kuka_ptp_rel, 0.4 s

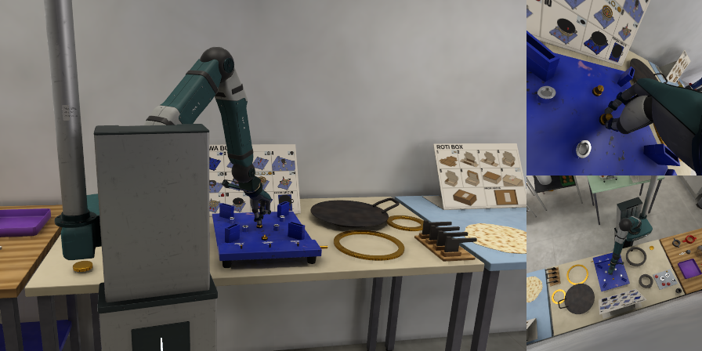R joints 55 40 126 -23 0, 350 -390 885, 0 0 -100, 57 -82 0, 0, tips 9 36 125, 23 56 126, 6 45 69. Torso joints 708. Base. Camera -1115 62 1464, 92 -29 -26, -29 -96 3

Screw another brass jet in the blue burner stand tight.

PTP_REL {A1 -0.06, A2 -0.02, A3 0.03, A4 -0.02, A5 0.03}
SET_thumb({thumb_x 1.2, thumb_y 2.8, thumb_z -2.1})
SET_index({index_x -0.4, index_y -1.3, index_z -0.7})
